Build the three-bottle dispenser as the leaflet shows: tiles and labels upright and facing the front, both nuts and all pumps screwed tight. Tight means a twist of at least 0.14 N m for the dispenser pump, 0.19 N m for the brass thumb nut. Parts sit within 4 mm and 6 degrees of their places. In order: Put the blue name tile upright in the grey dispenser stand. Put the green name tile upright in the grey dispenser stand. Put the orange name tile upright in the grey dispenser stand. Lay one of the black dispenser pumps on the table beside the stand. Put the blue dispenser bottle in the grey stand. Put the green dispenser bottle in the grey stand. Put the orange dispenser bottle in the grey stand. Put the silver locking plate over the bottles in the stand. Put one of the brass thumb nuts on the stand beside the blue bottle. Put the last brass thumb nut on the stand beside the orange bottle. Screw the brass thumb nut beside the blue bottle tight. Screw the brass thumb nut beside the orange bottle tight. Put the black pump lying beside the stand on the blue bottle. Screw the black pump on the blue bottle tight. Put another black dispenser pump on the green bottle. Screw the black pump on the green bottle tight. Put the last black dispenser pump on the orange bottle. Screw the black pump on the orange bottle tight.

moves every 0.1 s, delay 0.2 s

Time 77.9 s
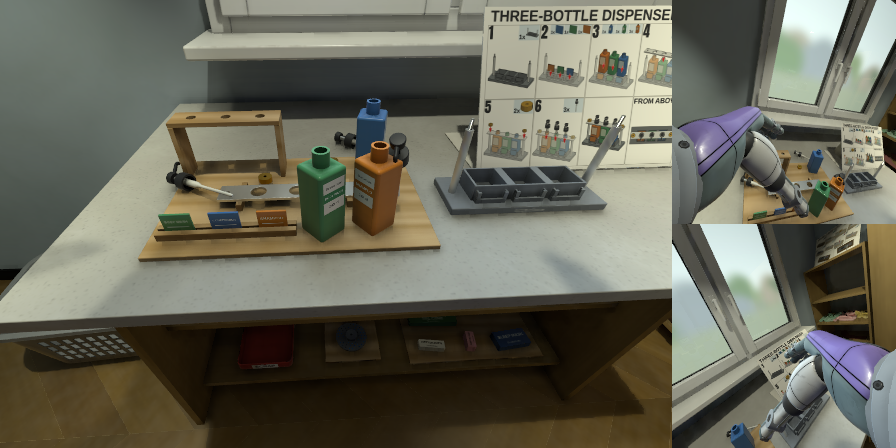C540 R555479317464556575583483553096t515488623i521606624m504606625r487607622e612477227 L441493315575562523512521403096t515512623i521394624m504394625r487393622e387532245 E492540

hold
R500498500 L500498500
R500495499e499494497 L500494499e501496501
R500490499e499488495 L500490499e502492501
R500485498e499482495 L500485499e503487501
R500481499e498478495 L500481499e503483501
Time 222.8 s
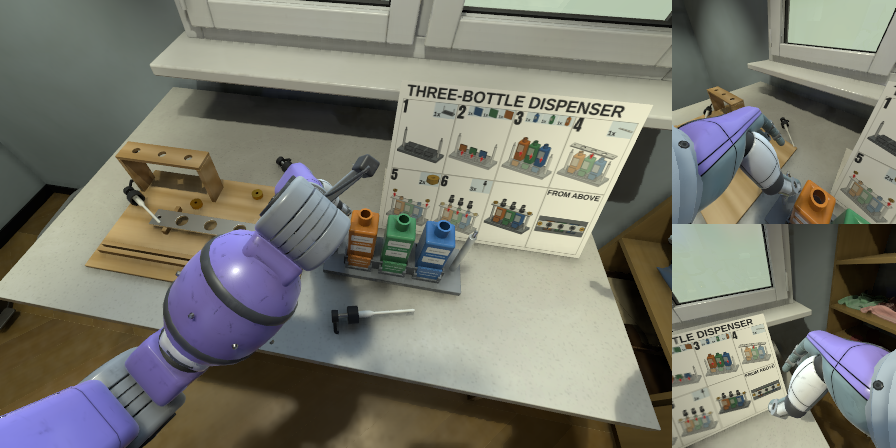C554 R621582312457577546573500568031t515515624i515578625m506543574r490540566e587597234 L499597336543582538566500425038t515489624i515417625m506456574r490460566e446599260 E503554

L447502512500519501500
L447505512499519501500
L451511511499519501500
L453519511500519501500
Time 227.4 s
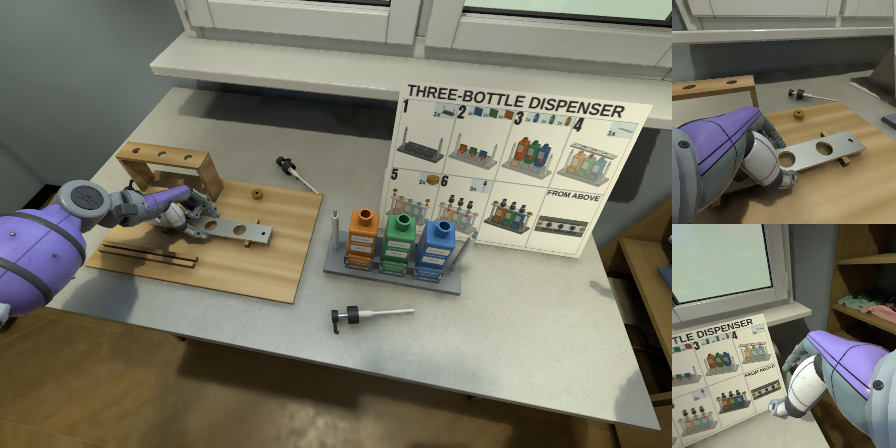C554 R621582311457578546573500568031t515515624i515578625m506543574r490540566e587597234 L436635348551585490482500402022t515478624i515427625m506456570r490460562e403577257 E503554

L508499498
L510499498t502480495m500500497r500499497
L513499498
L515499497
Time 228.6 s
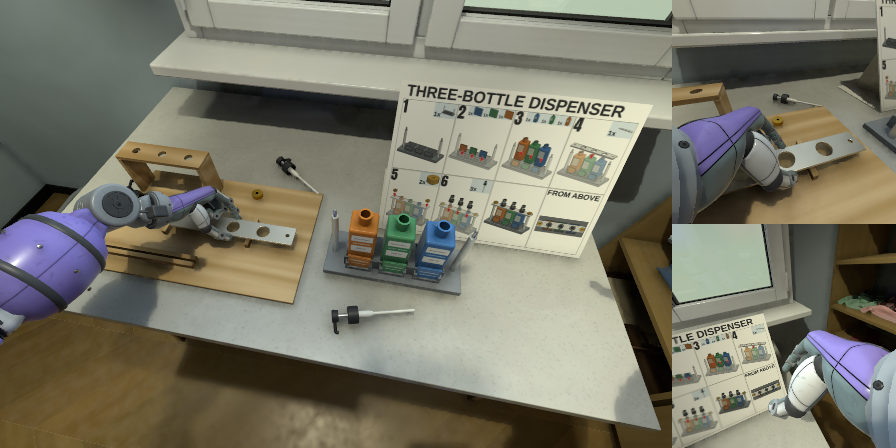C554 R621582311457578546573500568031t515515624i515578625m506543574r490540566e587597234 L450632346551585490482500402022t515478624i515427625m506455563r490458556e403578256 E503554

L514474490
L518468486
L522461481
L525458478
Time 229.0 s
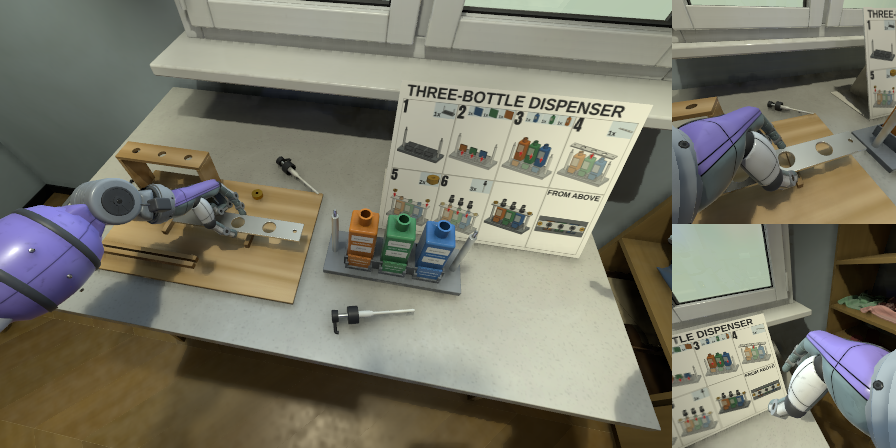C554 R621582311457578546573500568031t515515624i515578625m506543574r490540566e587597234 L455624343551585491482500402022t515478624i515427625m506455563r490458556e400575254 E503554

L526456477
L527457477
L530460477
L534467479
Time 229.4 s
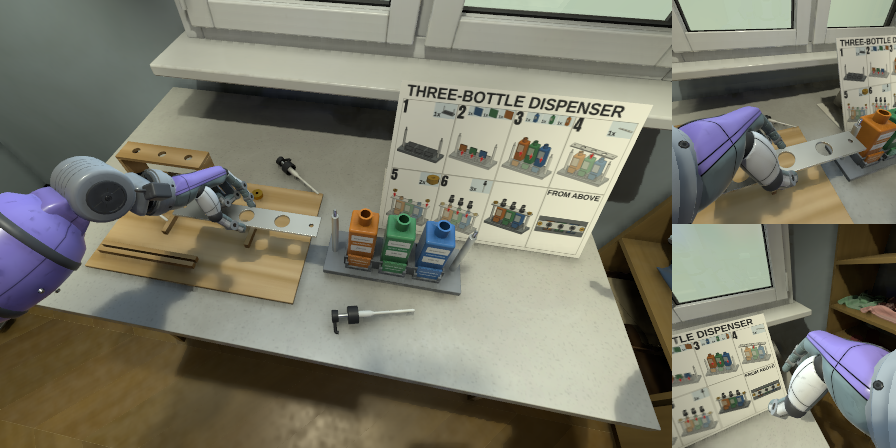C554 R621582312457578546573500568031t515515624i515578625m506543574r490540566e587597234 L465607334551585491482500402022t515478624i515427625m506455563r490458556e395571251 E503554

L541477483
L547486486
L552493488
L555498490
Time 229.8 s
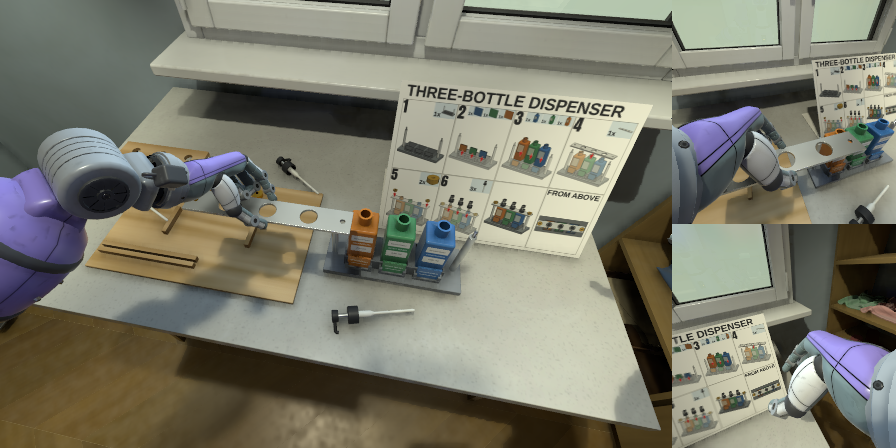C554 R621582312457578546573500568031t515515624i515578625m506543574r490540566e587597234 L480593326551585491482500402022t515478624i515427625m506455563r490458556e398572255 E503554

L556502495e544522526
L555505501
L553509509
L552512514
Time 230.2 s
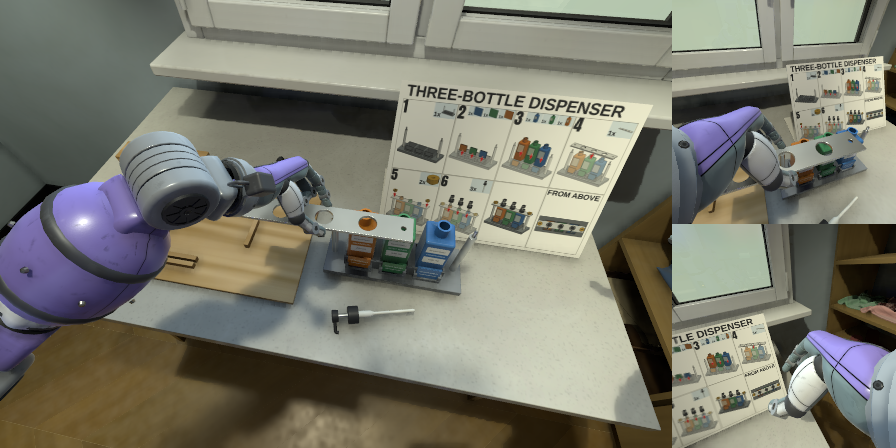C554 R621582312457578546573500568031t515515624i515578625m506543574r490540566e587597234 L502592322551585490482500402022t515478624i515427625m506455563r490458556e414582266 E503554

L547512515
L538510514
L527507510500500499500
L517505507t501480495r500499500
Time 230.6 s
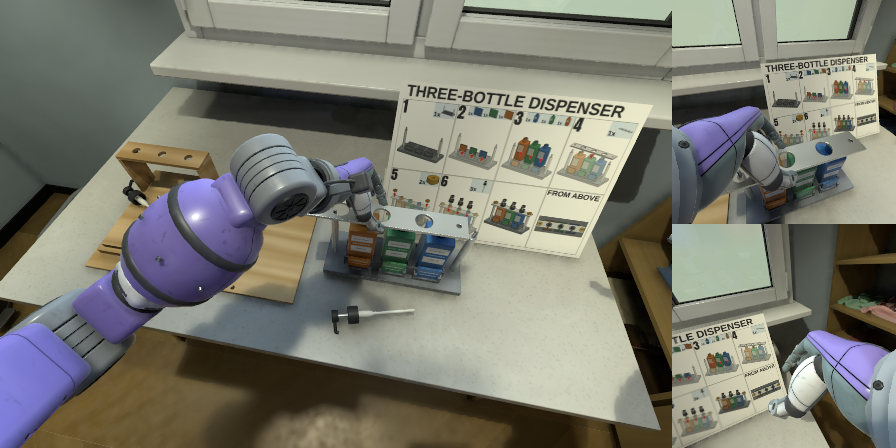C554 R621582312457578546573500568031t515515624i515578625m506543574r490540566e586597234 L524597327551585490482500402022t515478624i515427625m506455563r490458556e434588274 E503554

L508503504
hold
hold
hold
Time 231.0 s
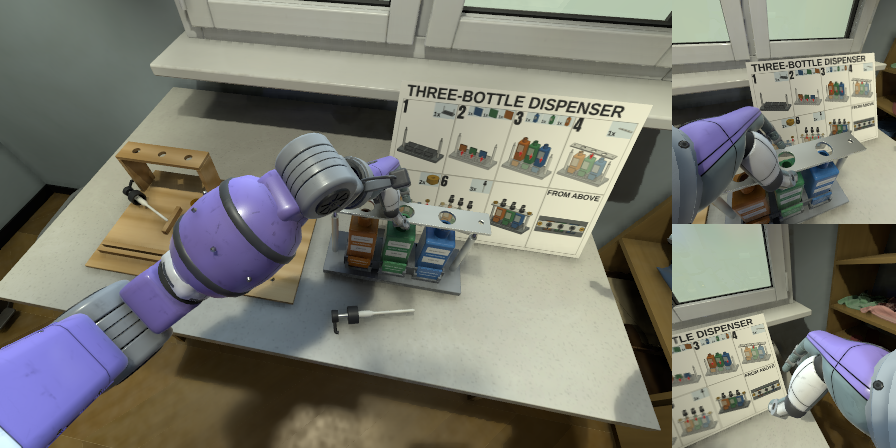C554 R621582312457578546573500568031t515515624i515578625m506543574r490540566e586597234 L533599330552585490481500402022t515478624i515427625m506455563r490457556e442588277 E503554

hold
L500501499501500501500
L500503498501499501500
L500505498
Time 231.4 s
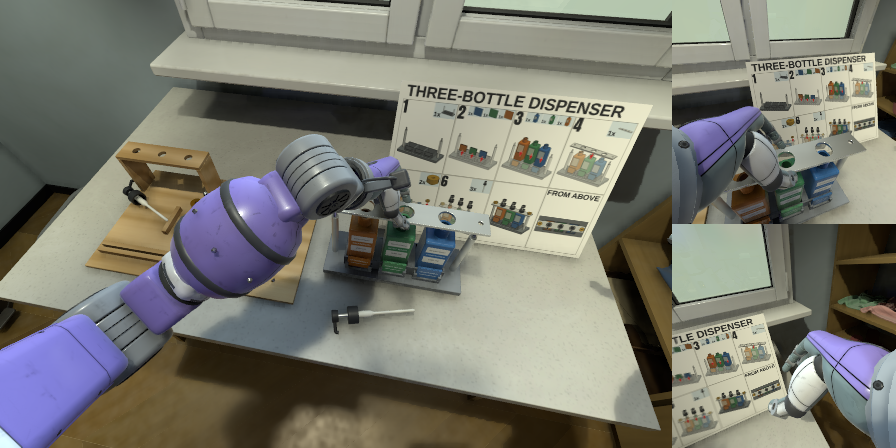C554 R621582312457578546573500568031t515515624i515578625m506543574r490540566e587597234 L533599330552585490482500402022t514478624i515427625m506455563r490457556e442589277 E503554

L499505499501500500500
L499505499
L500503500
L500502500
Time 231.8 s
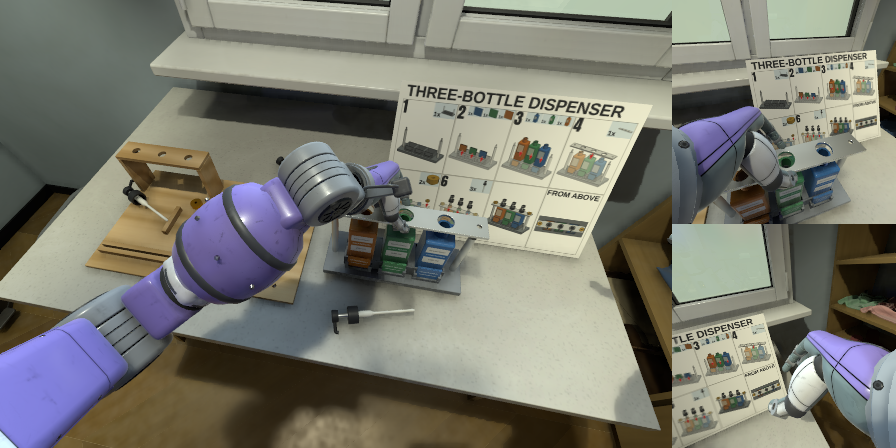C554 R621582312457578546573500568031t515515624i515578625m506543574r490540566e586597234 L532601329551585491482501402022t514478624i515427625m506455563r490457556e442589275 E503554

L499502500
L499502499
L500501499
L501501500
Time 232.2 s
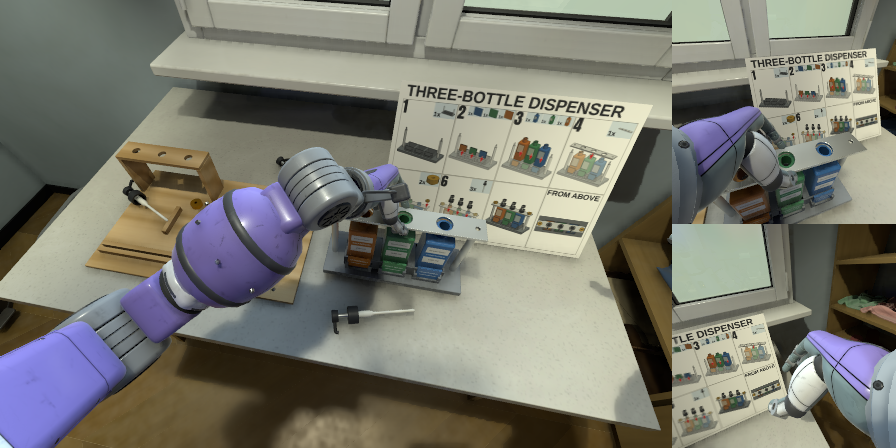C554 R621582312457578546573500568031t515515624i515578625m506543574r490540566e586597234 L532602329551585492482501402022t514478624i515427625m506455563r490457556e441590275 E503554

hold
L501501501
L500502501
L500500500
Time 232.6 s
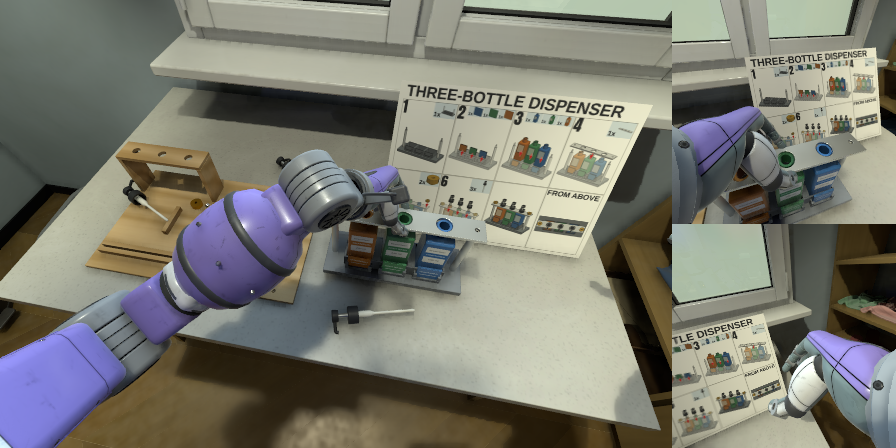C554 R621582312457578546573500568031t515515624i515578625m506543574r490540566e587597234 L532603329551585492482501402022t514478624i515427625m506455563r490457556e441590274 E503554

L500500500
hold
hold
hold
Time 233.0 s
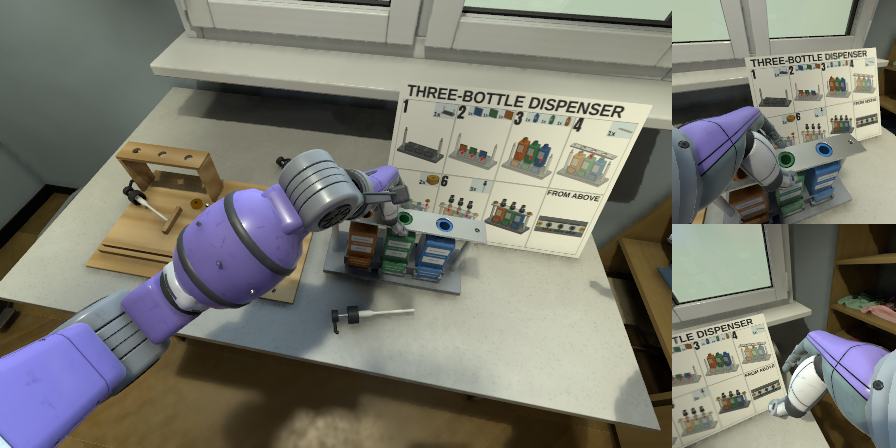C554 R621582312457578546573500568031t515515624i515578625m506543574r490540566e587597234 L533603329551585492482501402022t514478624i515427625m506455563r490457556e442590275 E503554

hold
hold
L501500501499499499500
L501499501
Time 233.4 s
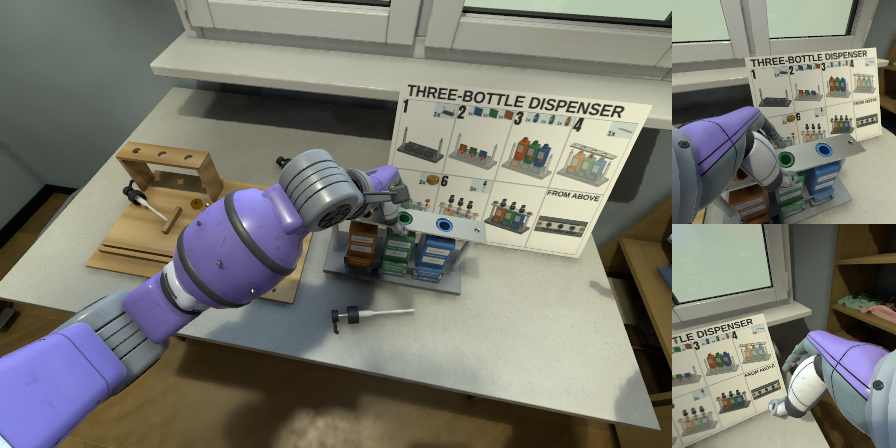C554 R621582312457578546573500568031t515515624i515578625m506543574r490540566e587597234 L533603329551585492482501402022t514478624i515427625m506455563r490457556e442590275 E503554

L500499501499500499500
L500498501500500499500
L499499500
L499500499
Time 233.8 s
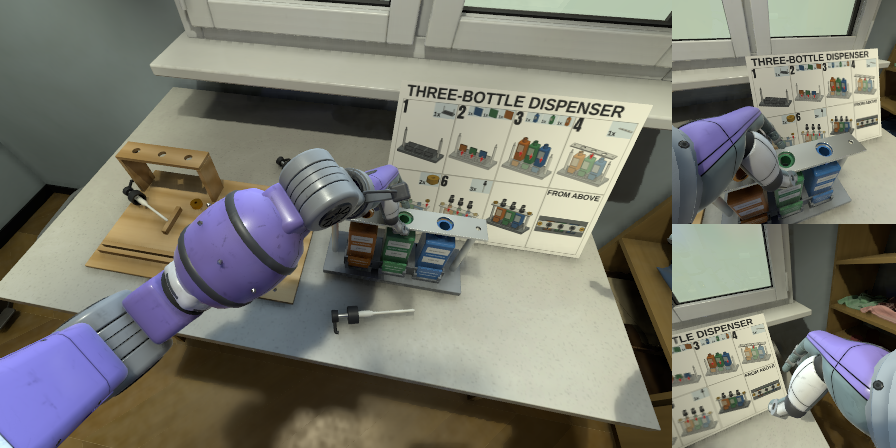C554 R621582312457578546573500568031t515515624i515578625m506543574r490540566e586597234 L533602330552585491483500402022t514478624i515427625m506455563r490457556e442590274 E503554

L499501499
L501501499
hold
L502501500
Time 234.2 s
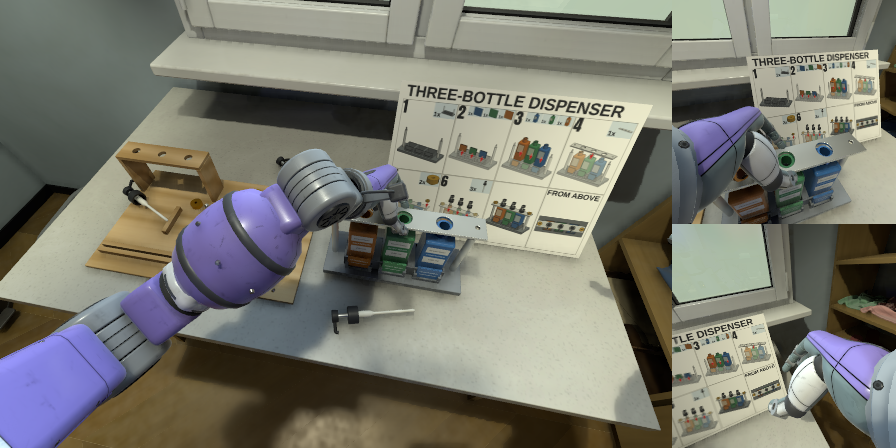C554 R621582312457578546573500568031t515515624i515578625m506543574r490540566e587597234 L532603330553585491483501401022t514478624i515427625m506455563r490457556e441590274 E503554

L501501501
L500501501
L499501501
L498501500
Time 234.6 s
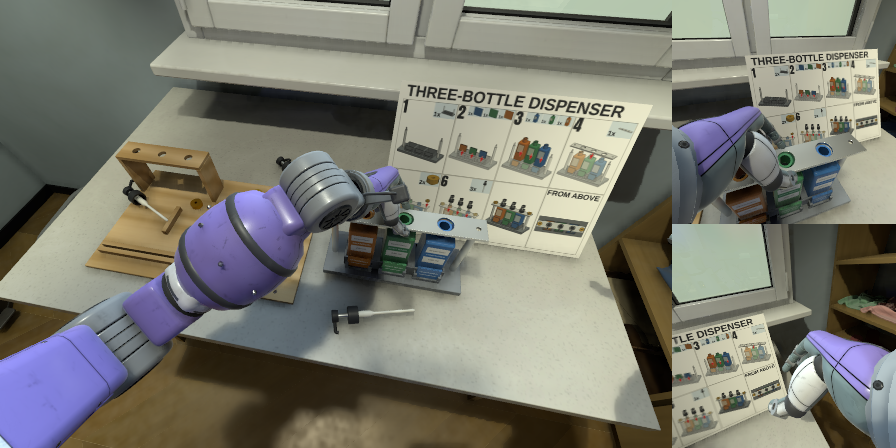C554 R621582312457578546573500568031t515515624i515578625m506543574r490540566e587597234 L533603330553585491483501401022t514478624i515427625m506455563r490457556e442590274 E503554

hold
L500501499
hold
L501501499
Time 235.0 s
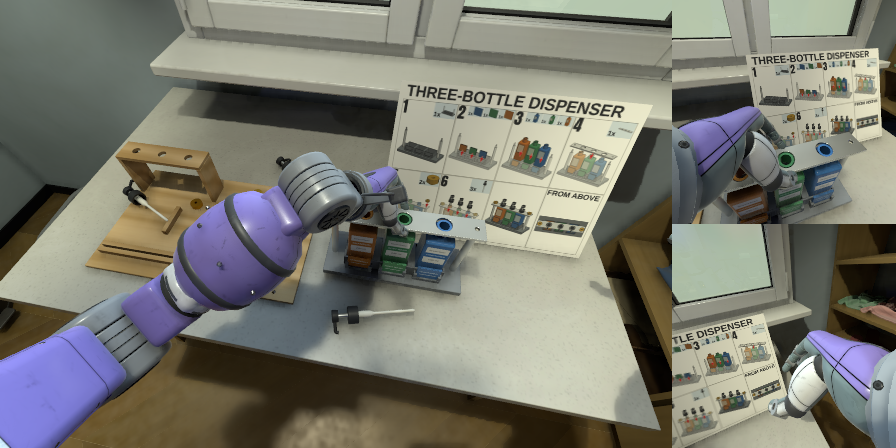C554 R621582312457578546573500568031t515515624i515578625m506543574r490540566e587597234 L533604330553585491483501401022t514478624i515427625m506455563r490457556e441590274 E503554

L500501500
hold
hold
hold
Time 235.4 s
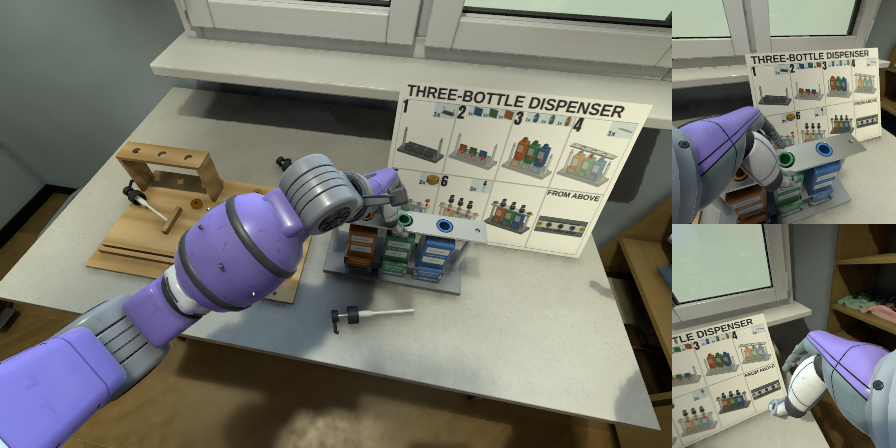C554 R621582312457578546573500568031t515515624i515578625m506543574r490540566e587597234 L533604329553584491483501401022t514478624i515427625m506455563r490457556e442591273 E503554

hold
L499500500500500501500
L499501500
L500502500
L500503500
L500503500t503480495
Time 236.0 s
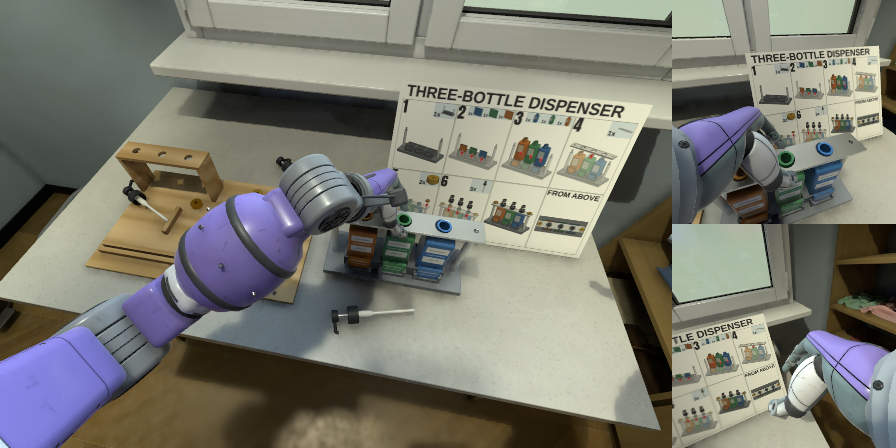C554 R621582312457578546573500568031t515515624i515578625m506543574r490540566e587597234 L532605329552585491483500401022t514478624i515427625m506455563r490457556e442591274 E503554

L500504500
L500504500
hold
L500501500
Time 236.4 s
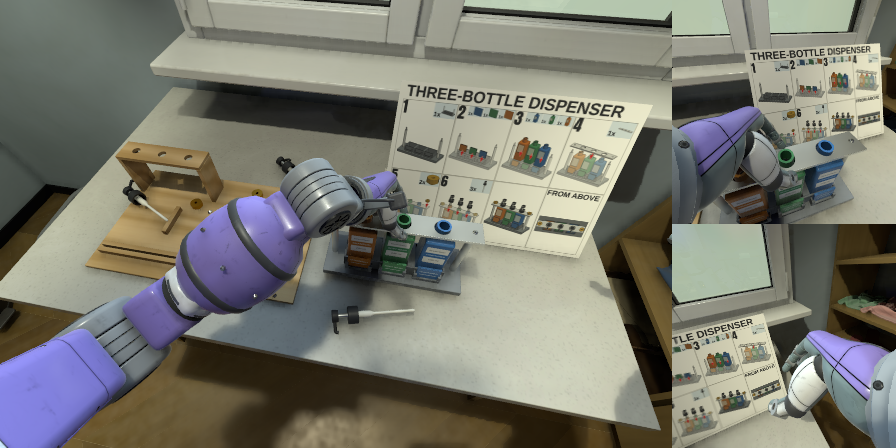C554 R621582312457578546573500568031t515515624i515578625m506543574r490540566e587597234 L533606329552585491483500401022t515478624i515427625m506455563r490457556e442591273 E503554

L500500500
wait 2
L500500500500500501500t501488498i502512498
L500500500500500502500t500498500i500502500
L500500500500500501500t500501500i500499500
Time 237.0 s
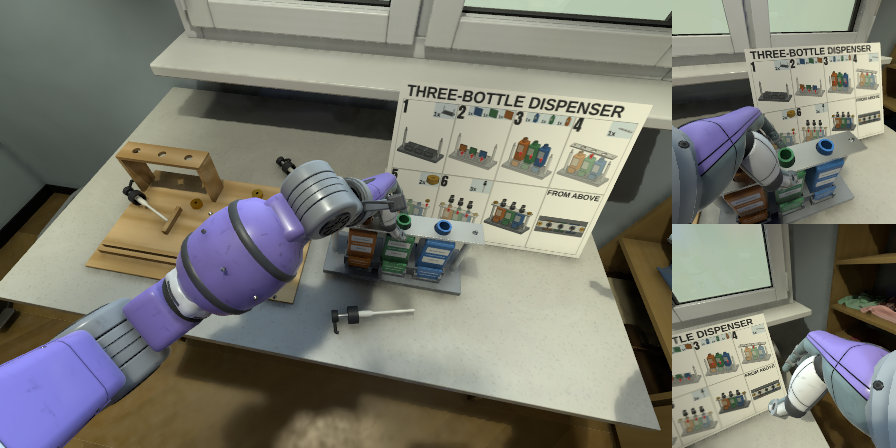C554 R621582312457578546573500568031t515515624i515578625m506543574r490540566e587597234 L533607330552585491483500401022t515479624i515427625m506455563r490457556e441591273 E503554

L500500500500500499500t500501500i499499500
Lt500502500i500498500
L500499499500500501500t500502500i500498500
L500496500500500501500t500507500i500493500m500501503r500501503
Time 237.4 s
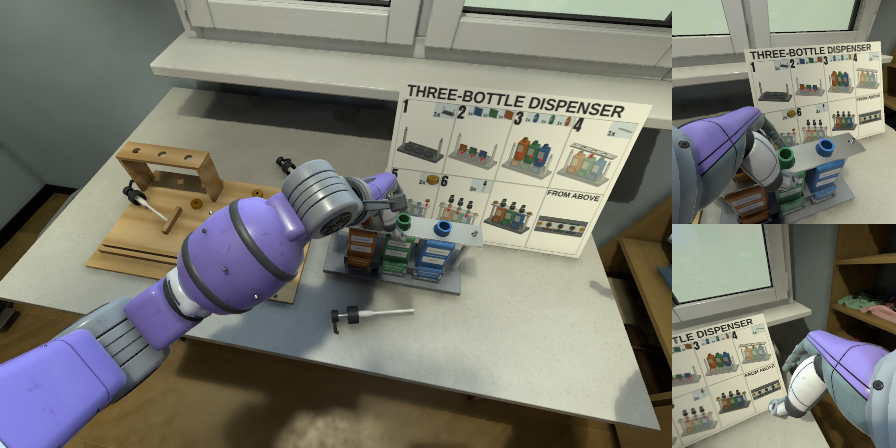C554 R621582312457578546573500568031t515515624i515578625m506543574r490540566e587597234 L532607330552585492483501401026t515481624i514425625m506455563r490457556e442591273 E503554

L501492500500500499500i500494500m500500506r500501505
L500486500i500497500m500500506r500501505
L500480500m500500506r500501505
L500476500m500501505r500501505
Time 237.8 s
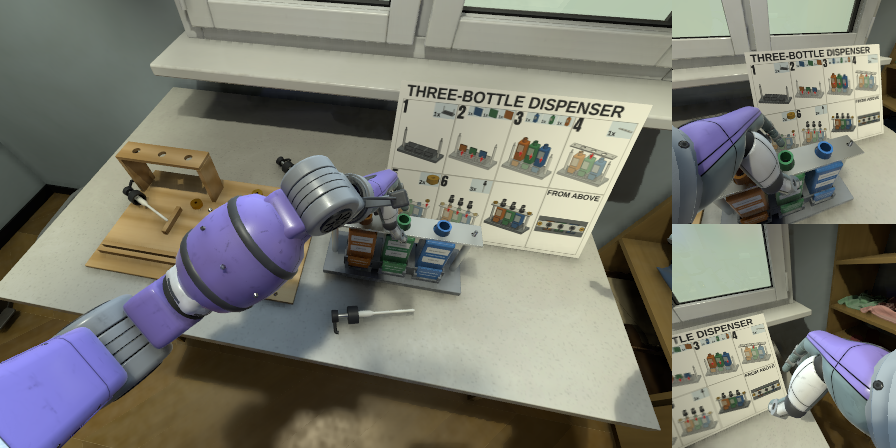C554 R621582312457578546573500568031t515515624i515578625m506543574r490540566e587597234 L533604329552585491483501401035t514487624i514419625m506456567r490458560e442591273 E503554

L500477500m500501504r500501504
L500483500r500501502
L500489501i501500500
L500495500m500500501
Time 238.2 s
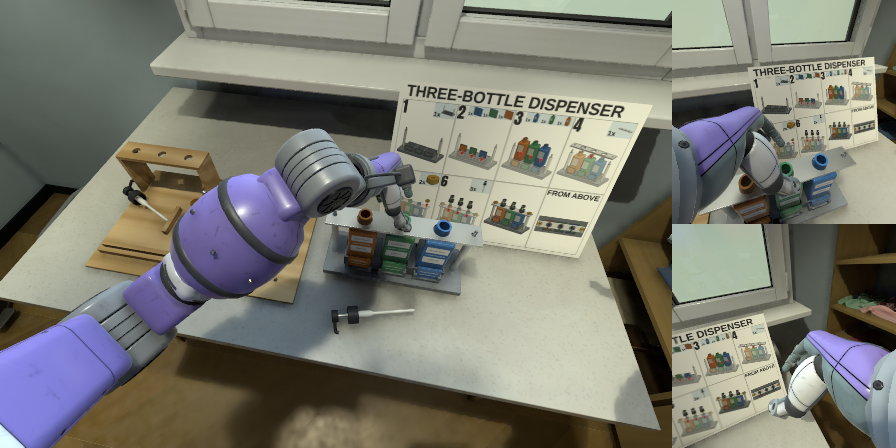C554 R621582312457578546573500568031t515515624i515578625m506543574r490540566e587597234 L533595329552585492483501401035t514488624i515419625m506457573r490459565e443589277 E503554

L500498500
hold
hold
Li500499500
Lt500503501i500496501m499500504
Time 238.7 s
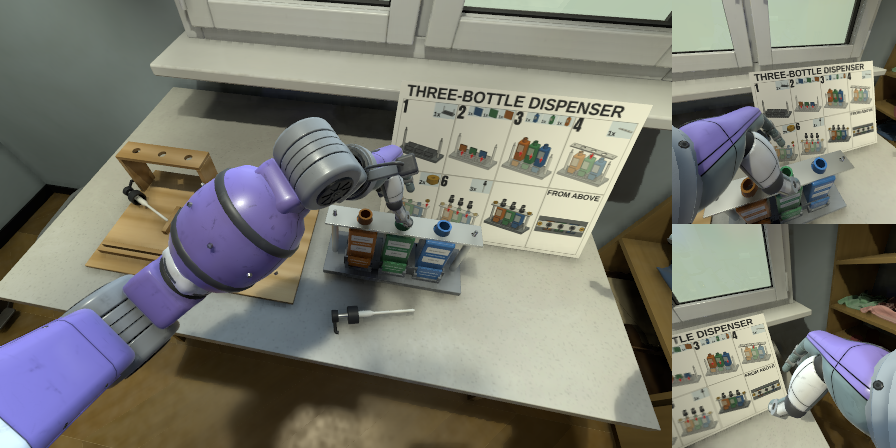C554 R621582312457578546573500568031t515515624i515578625m506543574r490540566e587597234 L533593330552585492483501401035t514488624i515419625m506457574r490460566e444588278 E503554

Lt500510501i503488501m499498521
Lt501518500i505484501m498477542
Lt501520498i506481498m500445544
Li506487498m501447527
Lt500507498m502464508
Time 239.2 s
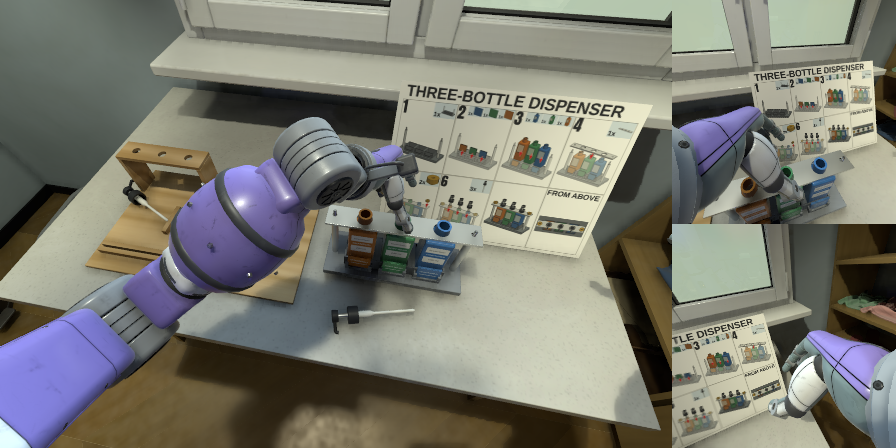C554 R621582312457578546573500568031t515515624i515578625m506543574r490540566e587597234 L533593330552585492483501401063t515502625i519403627m505446609r490460566e444588278 E503554

Li502497499m501483499
Lm500492499
hold
hold
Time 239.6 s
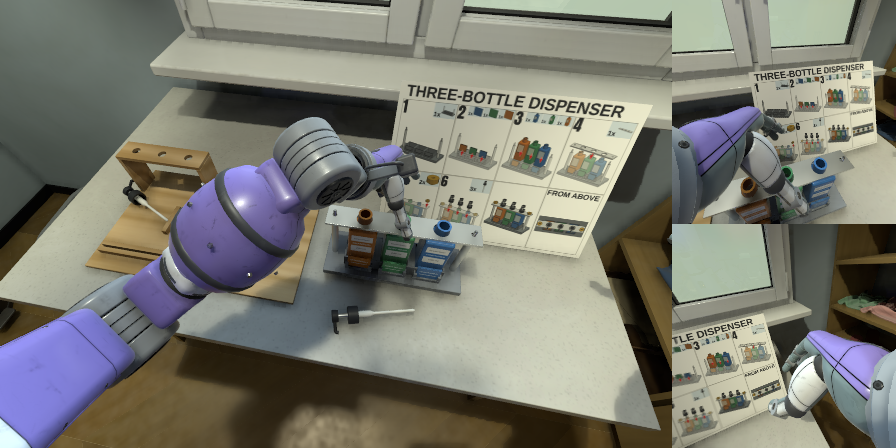C554 R621582312457578546573500568031t515515624i515578625m506543574r490540566e587597234 L533593330552585492483501401096t515512623i524394624m506396625r490460566e444588278 E503554

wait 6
L496500503500501501500t500491501i500506501m500504500
L490500506500502502500t500486501i500512501m500509500
L480499512501504503500t500484501i500514501m500513500e482490506
L472499517502506504500t500486500i500512500m500512500e475487507
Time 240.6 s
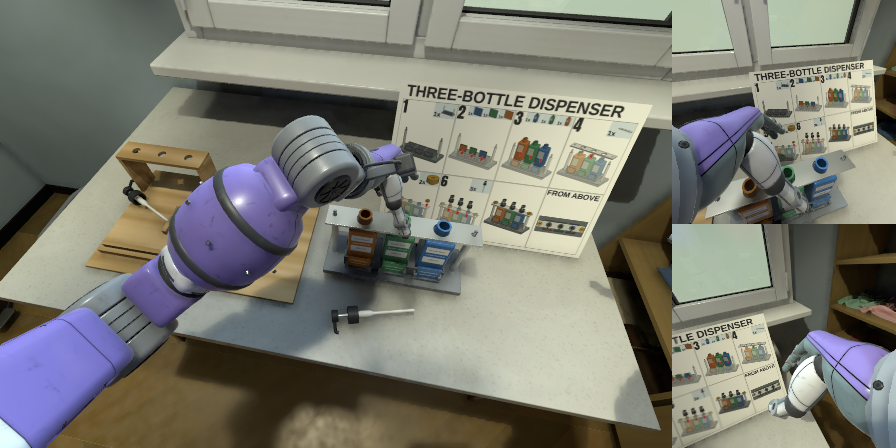C554 R621582312457578546573500568031t515515624i515578625m506543574r490540566e586597234 L531593330551586491482500402095t515507624i524398625m506396625r490460566e443588278 E503554

L464500521503507506500t500486500i500512500m500512500e472485506
L459500524504507507500t500487500i500511500m500512500e471483506
L456499526504508507500t500488500i500512500m500512500
L456499527504509507500t500496500i500511500m500512500
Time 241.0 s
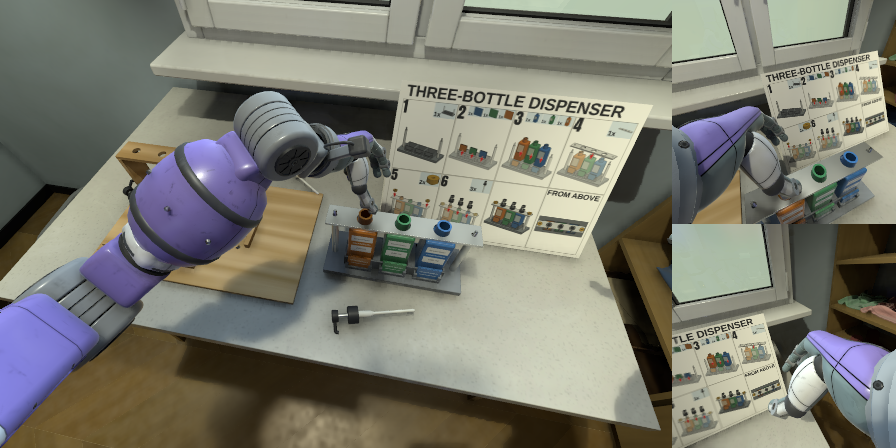C554 R621582312457578546573500568031t515515624i515578625m506543574r490540566e587597234 L518593338543589490473502404060t515489624i524415625m506413625r490460566e434583281 E503554

L456500527504509508500t500498500i500505500m500505500
L456502526503508508500t500498500i500503500m500505500
L458507525504508508500
L460514523504508508500i500503500m500502500
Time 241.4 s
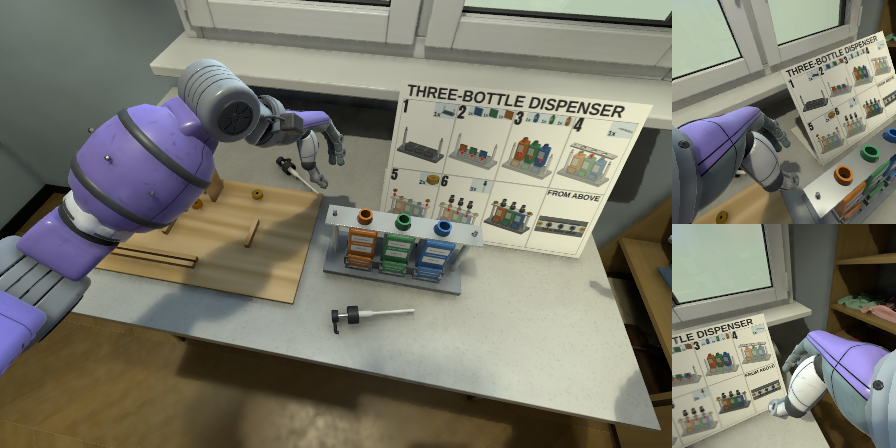C554 R621582311457578546573500568031t515515624i515578625m506543574r490540566e587597234 L499593349532594490461504408041t515481624i524426626m506425625r490460566e423575283 E503554

L464522521504508507500t500492499i499506499m500504499r500500498
L466528520504508507500t500499500i500501500m500501500r500500501
L467534519504508508500i500498500r500500501
L468536519504509508500
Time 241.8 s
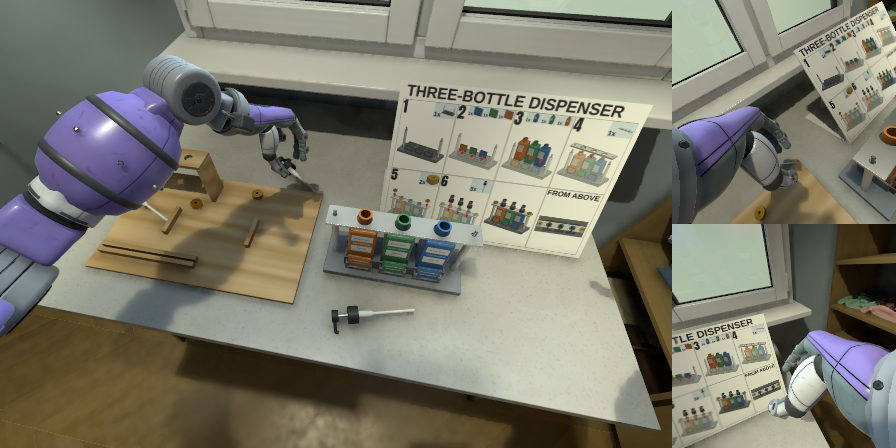C554 R621582312457578546573500568031t515515624i515578625m506543574r490540566e587597234 L482600359521598493450504414031t515476624i523431625m506429625r490460565e417570283 E503554

L468537519504509508500
L470535518504508508500
L474531516504507507500
L477526513503506506500
